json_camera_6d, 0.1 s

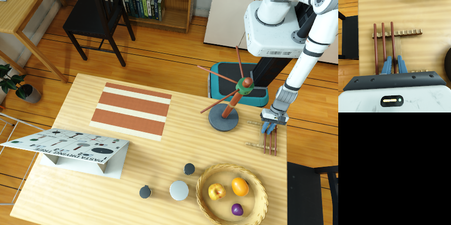R 499 96 973, -10 79 60, -97 -20 10, 17. Base. Camera 1719, -2 -38 -93
{"arm": {"position": [0.499, 0.096, 0.973], "rotation": [-0.203, 0.579, -0.790, -0.974, -0.201, 0.103], "gripper": 0.017}, "base": [0.000, 0.000, 0.000]}

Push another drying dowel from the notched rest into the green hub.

{"arm": {"position": [0.499, 0.096, 0.974], "rotation": [-0.203, 0.578, -0.790, -0.974, -0.200, 0.104], "gripper": 0.000}, "base": [0.000, 0.000, 0.000]}
